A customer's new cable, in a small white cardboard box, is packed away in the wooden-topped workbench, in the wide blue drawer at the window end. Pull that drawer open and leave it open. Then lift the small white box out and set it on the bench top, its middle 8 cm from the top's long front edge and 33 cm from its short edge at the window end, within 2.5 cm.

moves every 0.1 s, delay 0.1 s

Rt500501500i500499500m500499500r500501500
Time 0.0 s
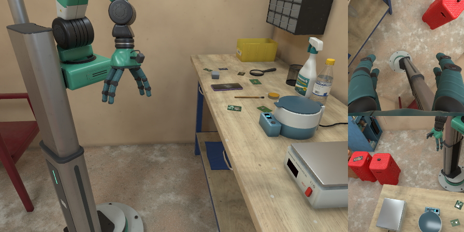C529 R463584437501597476430484430126t518426647i518574647m482574647r482426647e434457474

R505503497500495498500t500512500i500488500m500488500r500512500
R513507491501488494500
R519511487500483491500t500511499i500489499m500489499r500511499
R523515485499479489500t500507499i500490499m500490499r500510499
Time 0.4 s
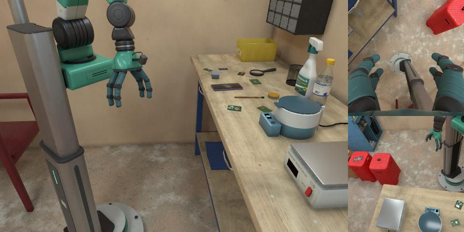C529 R468587433511597478440489421107t518438647i518561647m482561647r482439647e436458470

R524517487499478489500t500506500i500489500m500489500r500511500
R521516488497480490500t500505500i500488500m500488500r500512500
R519515489495482490500t500505500i500488500m500488500r500512500
R522519490493481490500t500507500i500488500m500488500r500512500
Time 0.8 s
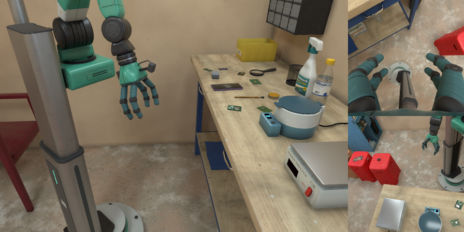C529 R478594429532593481466493406087t518446646i518548647m482548647r482452647e441465459

R526524491492479489500t500508500i500488500m500488500r500512500
R529529494489478489500t500509500i500495500m500495500r500505500
R529531497486478489500t500509500i500495500m500495500r500505500
R530532500483479490500t500509500i500496500m500496500r500504500
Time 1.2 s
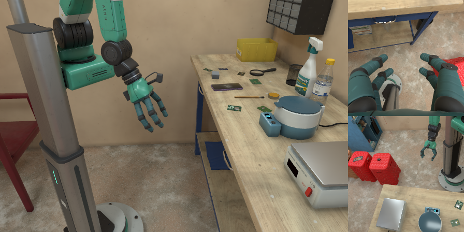C529 R489604426550585481491483402068t518455646i518539647m482539647r482461647e448474449

R529533502482481490500t500506500i500499500m500499500r500501500
R528533504481482490500t500509499i500484497m500484497r500516497
R528534507479483491500t500504500i500499500m500499500r500501500
R527534508479484491500t500512498i500483496m500483496r500517496
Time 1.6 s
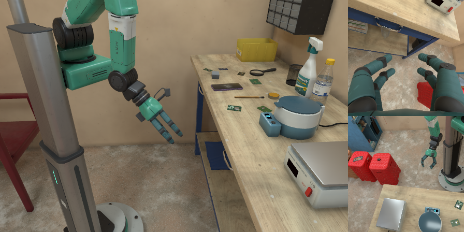C529 R502618427567571477514457411050t518465646i518530646m482530646r482470646e462495439

R527534510478484491500t500500501i500506501m500506501r500494501
R525533511478485491500
R524532513478486490500t500495501
R523532515478486490500
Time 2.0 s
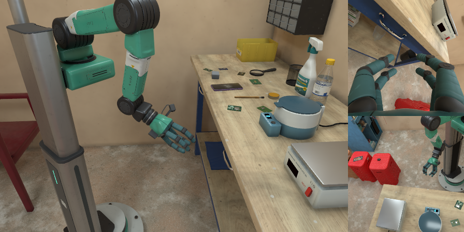C529 R515633432583550473525426438051t518466647i518533646m482533646r482467646e478529437

R522532515477487490500
R522530516477488490500
R522529517477488491500
R520527517479489491500
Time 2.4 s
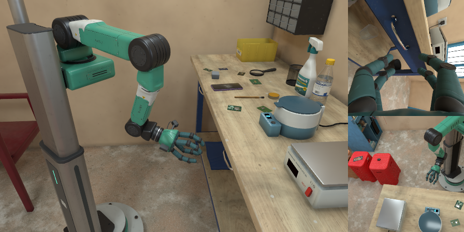C529 R525646439593528477521406472053t518465647i518534646m482535646r482466646e483555442

R519523516482490492500
R515517513485493494500
R512511510489495496500
R507506505494497498500
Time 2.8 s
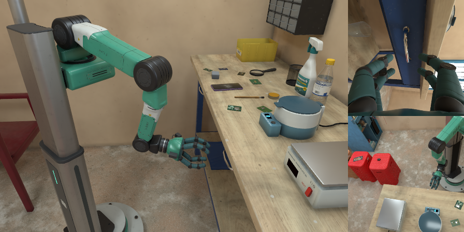C529 R532653445598513483513401496053t518465647i518534646m482535646r482466646e484571447

R503503502
hold
hold
R509500499t500502500i500498500m500498500r500502500
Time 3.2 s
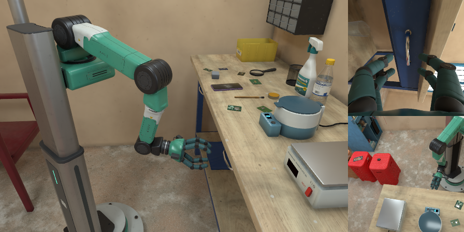C529 R533654445598512484512401498053t518465647i518534646m482535646r482466646e484572448

R519500498t500512500i500488500m500488500r500512500
R527501497
R531502496t500505500i500496500m500496500r500504500
R530502496t500509498i500487497m500487497r500513497
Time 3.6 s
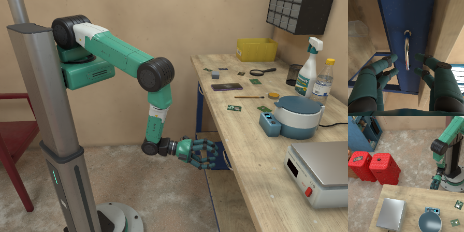C529 R543654444598512484512401498033t518476647i518525646m482525646r482475646e486571452

R526502496t500503500i500497500m500497500r500503500
R519502498501500500500t500512496i500483495m500483495r500517495
R513501498t500499501i500502501m500502501r500498501
R506501499t500497501
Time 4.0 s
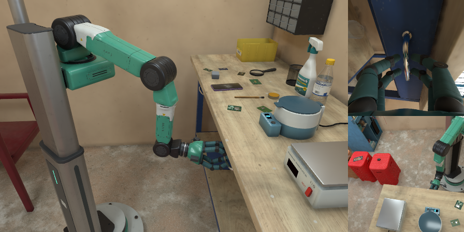C529 R552655443598512484512401497014t518484644i518514644m482514644r482486644e488572455

R502500500
R500500500
hold
Rt500505501i500496501m500496501r500504501
Rt500505500
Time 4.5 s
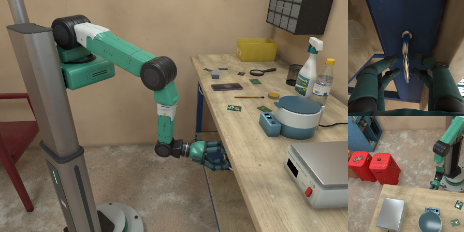C529 R553655443598512484512401497027t518479646i518521646m482521646r482479646e488572455

Rt500505500
Rt500506500i500494500m500494500r500506500
Ri500494500m500494500r500506500
Rt500505500i500494500m500494500r500506500
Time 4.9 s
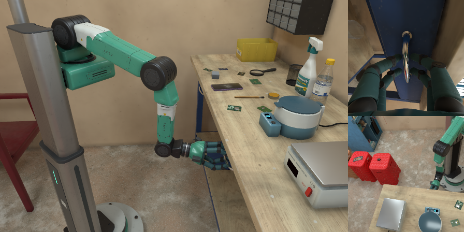C529 R553655443598512484512401497016t518485647i518517647m482517647r482483647e488572455

Rt500506500i500494500m500494500r500506500
Rt500506500i500494500m500494500r500506500
Rt500506500i500494500m500494500r500506500
Rt500503499i500495498m500494498r500505498
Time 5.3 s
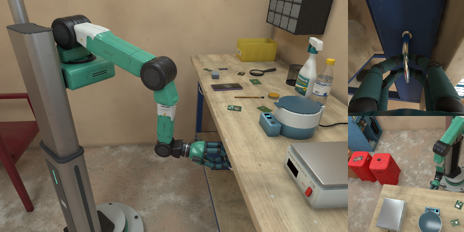C529 R553655443598512484512401497000t518493647i518509647m482510648r482491647e488572455

R499500500t500511494i500483491m500481490r500517491
R494501499499501500500t500517489i500475484m500474483r500525484
R486501499t500518489i500474484m500472483r500526484
R476501498t500520487i500471481m500470480r500529481
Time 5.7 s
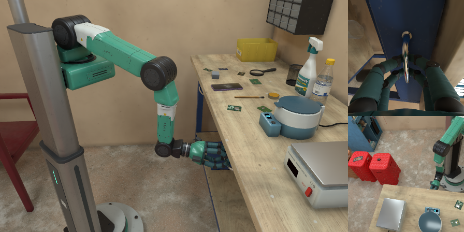C529 R552655443598512484512401498000t518495646i518505645m482506646r482495646e487572455

R466501498500501501500t500522486i500468478m500467477r500531478
R458500497500501506500t500525483i500465474m500465473r500534474
R455499497499501512500t500527481i500462470m500463471r500535472
R453499497499500516500
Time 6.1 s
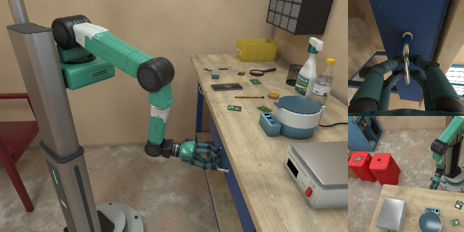C529 R538655442597518483518402499000t518496645i518505645m482504645r482497644e484567447

R450499496499500518500m500462471
R448499496499500518500
R448499497499500519500t500527482r500536472
R449499497499501519500r500537471
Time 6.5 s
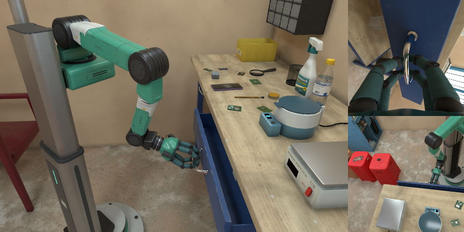C529 R520656441590540483540408501000t518496645i518505645m482504645r482496645e480558438

R449499496499501519500t500521486i500468478m500469477r500530478
R449498496499500519500t500515490i500476485m500478485r500521486
R451498496499500518500t500508495i500486492m500488492r500512493
R454498497499500517500t500501498i500496497m500500499r500501499
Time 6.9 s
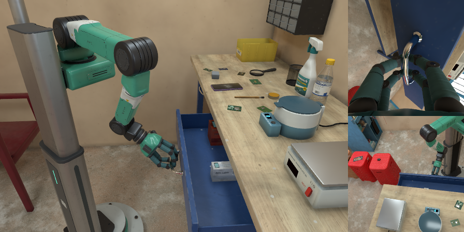C529 R495656439574565481567425502000t518495645i518505645m482504644r482495645e470546426

R457499498499500516500t500499500i500501500m500502500r500499500
R462499498499500514500t500499500i500501500r500498500
R468499498499501512500m500502500r500498500
R474499498499501510500
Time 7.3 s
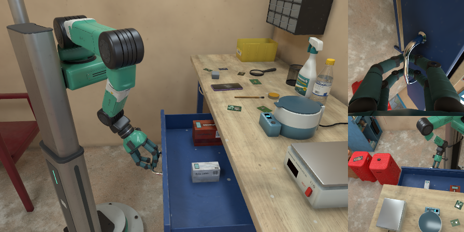C529 R477657437558579480581442504000t518493645i518507645m482508645r482493645e463540421

R478499498499500508500t500505497i500492496m500490495r500507496
R483499498499500506500t500501498i500497498m500492496r500503498
R488499499500501504500t500493501i500506501m500500499r500494501
R494499499500501502500t500487502i500513503m500508501r500488503
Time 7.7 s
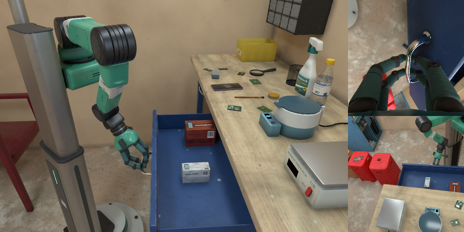C529 R469657437549585479587451504000t518493644i518506644m482510646r482493644e460538419

Rt500489502m500509501r500488502
R500500500t500494501r500492501
Rt500499500i500503500m500502500r500497500
Rt500501500
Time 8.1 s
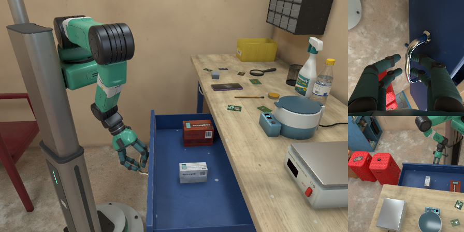C529 R468657436548585479588452504021t518481646i518518647m482518647r482482646e460538418

R500500500m500499500r500501500
R497495501i500499500
R492488503500500501500
R487478500502503503500
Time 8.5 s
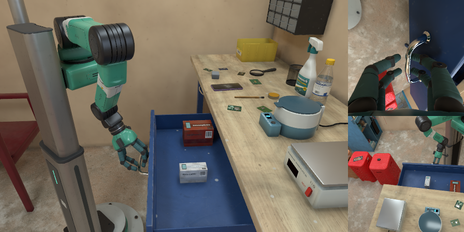C529 R467656437547585479588452504020t518482646i518518647m482518647r482482646e459537418

R483470492505508507500t500501500m500499500
R484465486507514509500t500488500i500513499m500513500r500487500
R490464484509519508500t500477501i500523500m500523500r500477501
R502468487510522504500t500479500r500479500
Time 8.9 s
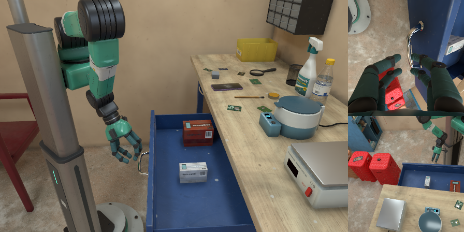C529 R460642433535591480591461486031t518476646i518523647m482523647r482477646e454512421

R515473492510523499500t500488500i500513500
R526478497510523496500
R533482500509523495500r500498500
R537485501509523494500
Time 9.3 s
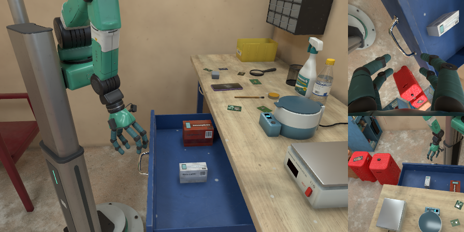C529 R467631430531594483580465451064t518460647i518540647m482540647r482460646e457497433

R539489501509523493500
R539493501509523492500
R540497501509523492500
R539503501509523493500
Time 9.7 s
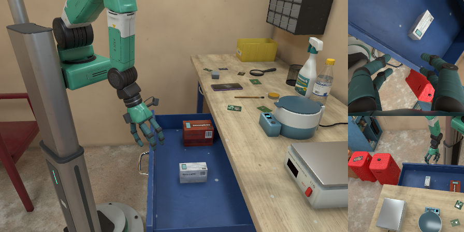C529 R482627431534593484557466425065t518460647i518540647m482540647r482460647e462493440

R538509501509523493500
R536511501509521493500
R530511500508518494500
R523510500506514495500
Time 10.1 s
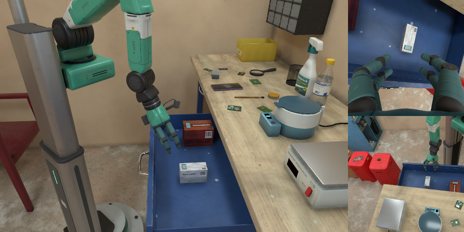C529 R501630432538591485523475406065t518460647i518540647m482540647r482460647e471498446

R517508501504510496500
R511504500502506497500
hold
hold
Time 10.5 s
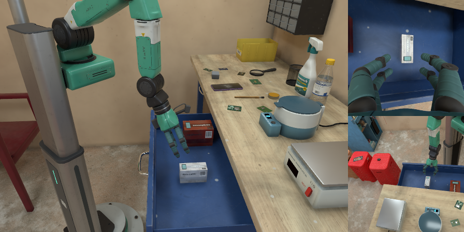C529 R507633432540590484509479403065t518460647i518540647m482540647r482460647e474501447

R499500500500500500500
hold
R502505499
R506513497500501500500
R510523495t500502500i500498500m500498500r500502500
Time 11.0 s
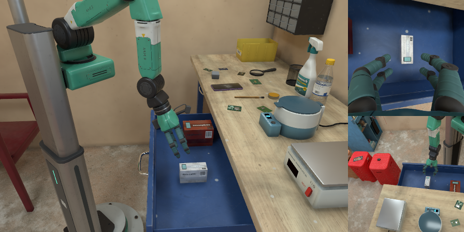C529 R507634432540590484509479403065t518460647i518540647m482540647r482460647e475502447

R513531494500502500500t500507499i500491499m500491499r500509499
R514534493t500502500i500498500m500498500r500502500
R514532493t500507499i500490499m500490499r500510499
R512528494t500501500i500500501m500500501r500500501
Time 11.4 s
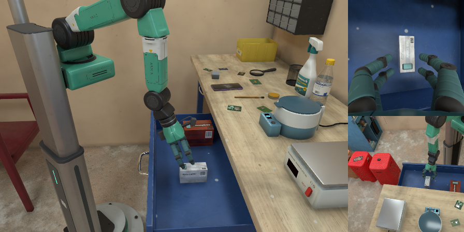C529 R513648429540590484506480402056t518464646i518536647m482536646r482464646e481518445

R510523496i500501500
R508518497i500503500r500497500
R506513497
R504508498
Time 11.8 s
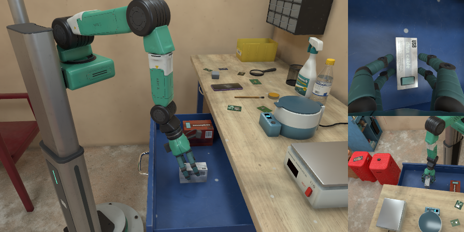C529 R518657427540590484506479402054t518465646i518535647m482535647r482465647e483527444

hold
hold
Rt500504500i500495500m500494499r500505500
hold
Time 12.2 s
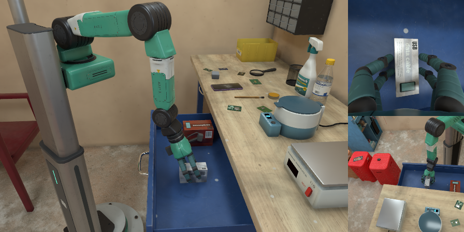C529 R518659427540590483506479402054t518465646i518535646m482535647r482465646e483528444

Rt500504500i500495500
Rt500504500i500495500m500495500r500505500
Rt500504500i500495500m500496500r500505500
Rt500504500i500495500m500496500
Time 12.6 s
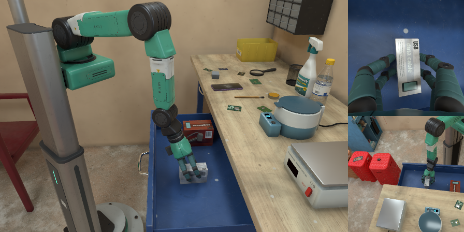C529 R518659427540590483506479402043t518471646i518529647m482528646r482470646e483527444

Rt500504500i500501500m500501500r500499500
Rt500504499i500493498m500493498r500507498
Rt500509498i500485496m500485496r500515496
Rt500513496i500477493m500478493r500522494
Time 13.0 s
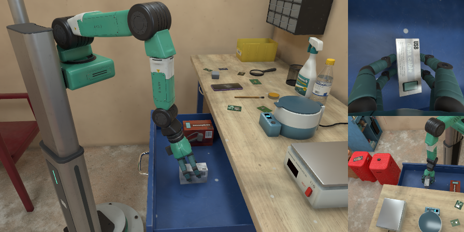C529 R518659427540590483506479402040t518473646i518528646m482527646r482471646e483527444

Ri500479494m500480494
Ri500481494m500482494r500520494
hold
hold
R500492500m500482495
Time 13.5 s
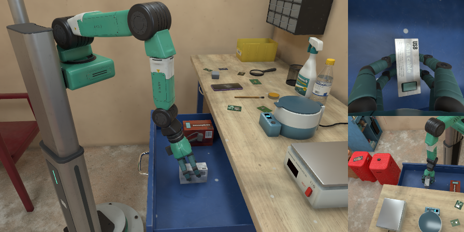C529 R518659427540590483506479402037t518473646i518526646m482525646r482472646e483527444

R500481500
R500469501
R502459501500502500500
R506451501500504500500
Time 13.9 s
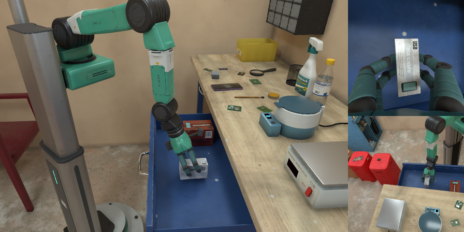C529 R518651427540590483506479402037t518473646i518526646m482525646r482472646e482520445

R511446501499506500500
R515445499500506500500
R520446497500505500500
R529452493500503500500
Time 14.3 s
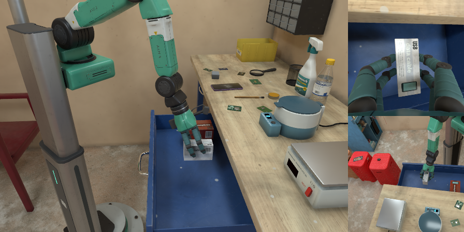C529 R523628427539590480499479402037t518473646i518526646m482525646r482472646e477501453

R538461492500502501500
R548473490500500501500
R554484490500499500500
R554494490500497500500
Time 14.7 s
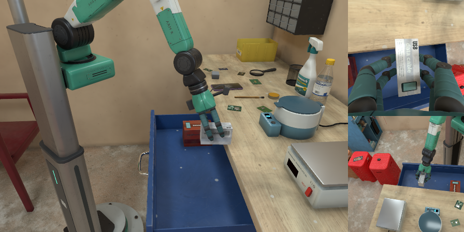C529 R541610424538590479496479402037t518473646i518526646m482525646r482472646e478496459

R550499490500496499500
R545503490500495499500
R538506491500494499500
R526513493499495499500
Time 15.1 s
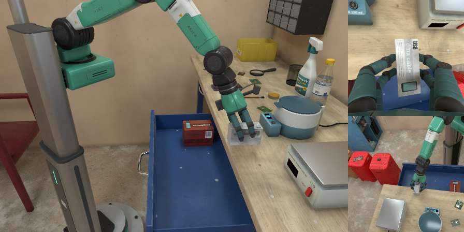C529 R560610420539590481501479402037t518473646i518526646m482525646r482472646e483506458

R515517496499497499500
R507517498500498499500
R502513499
R499507499
